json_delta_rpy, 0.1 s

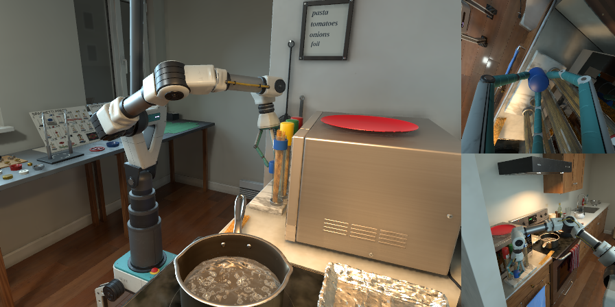R 639 53 1020, 21 -1 -98, 98 -2 21, 40, tips 0 -27 199, 23 13 199, -23 13 199. Base. Camera 949 -994 1384, -41 86 -29, 90 44 2

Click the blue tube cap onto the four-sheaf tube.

{"arm": {"position": {"x": -2.4, "y": -14.7, "z": 22.9}, "grip": 0.15}}
